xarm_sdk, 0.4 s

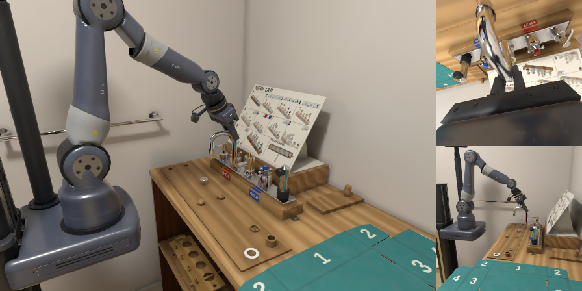R 540 39 221, 49 2 -87, -4 100 1, 18. Base. Camera 51 -730 510, 46 82 -34, 87 -49 -1
arm.set_servo_cartesian([539.7, 39.0, 220.7, 179.6, 29.5, -178.1])
arm.set_gripper_position(136)
base.move(0.0, 0.0, 0.0)

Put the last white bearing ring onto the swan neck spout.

arm.set_servo_cartesian([539.7, 38.9, 220.3, 179.6, 29.5, -178.1])
arm.set_gripper_position(383)
